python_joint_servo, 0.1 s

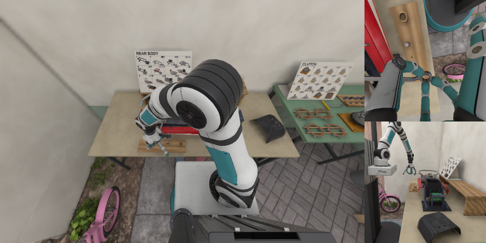R joints -54 24 121 -1 36 -61, 320 355 187, 0 -2 -100, -42 91 -1, 20, tips 0 -19 133, 112 -36 129, 12 15 133, -9 13 132, -57 -19 147. Torso joints 713. Base. Head 0 57. Camera 11 189 906, 54 0 -84, 0 -100 0
arm.servo_j([-0.941, 0.412, 2.116, -0.011, 0.626, -1.058])
arm.gripper.move(0.020)
arm.move_thumb(0.000, -0.019, 0.133)
arm.move_index(0.112, -0.036, 0.129)
arm.move_middle(0.012, 0.015, 0.133)
arm.move_ring(-0.009, 0.013, 0.132)
arm.move_little(-0.057, -0.019, 0.147)
torso.move(0.713)
base.move(0.000, 0.000, 0.000)
head.move(0.001, 0.996)

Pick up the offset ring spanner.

arm.servo_j([-0.957, 0.457, 2.039, -0.005, 0.661, -0.902])
arm.gripper.move(0.005)
arm.move_thumb(0.000, 0.000, 0.117)
arm.move_middle(0.001, 0.000, 0.119)
arm.move_ring(-0.001, 0.001, 0.121)
arm.move_little(-0.056, -0.018, 0.147)
